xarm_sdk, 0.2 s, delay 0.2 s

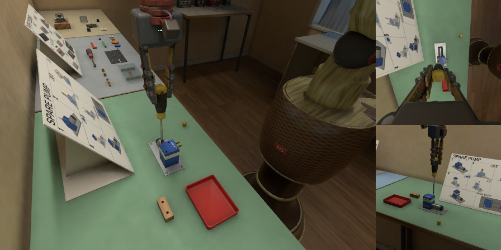R 651 -153 266, 0 1 -100, -100 10 0, 31. Camera 835 240 533, -44 -62 -66, -85 53 6
arm.set_servo_cartesian([651.3, -152.6, 266.3, 179.9, 0.7, -95.5])
arm.set_gripper_position(199)

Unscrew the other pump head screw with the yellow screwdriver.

arm.set_servo_cartesian([650.7, -151.9, 258.7, 179.8, 0.7, -95.5])
arm.set_gripper_position(1)
